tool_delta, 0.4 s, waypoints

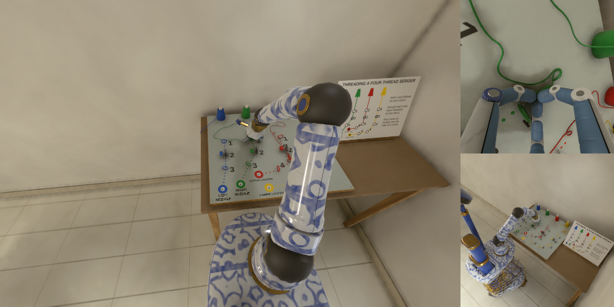R 114 644 629, -7 89 45, 79 -22 56, 5, tips 0 -11 132, 9 5 131, -9 5 132. Base. Head -6 51. Camera 1430, 0 78 62, 100 0 0

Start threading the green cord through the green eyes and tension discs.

R500500502500500500498t500500500i500500501m501500499 B500500500 E501500
